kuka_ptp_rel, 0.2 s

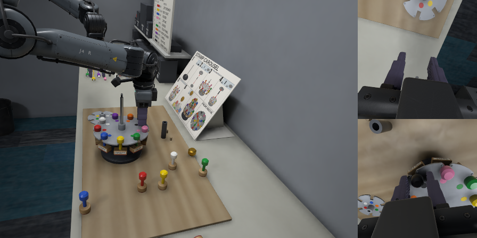R joints -8 9 -25 91 -27 -79 53, 316 -112 120, 0 0 -100, 0 -100 0, 34. L joints -36 31 -20 120 -37 -72 -9, 143 203 169, 0 0 -100, -98 -20 0, 42. Torso joints 697. Base. Camera 246 -852 537, 23 85 -48, 97 -20 11

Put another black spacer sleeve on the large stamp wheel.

R: PTP_REL {A1 -1.59, A2 -1.35, A3 2.46, A4 3.93, A5 -1.49, A6 -3.51, A7 -0.84}
L: PTP_REL {A1 0.66, A2 -2.86, A3 1.33, A4 -0.68, A5 -1.88, A6 -1.06, A7 0.05}
L: GRIP(36.4)
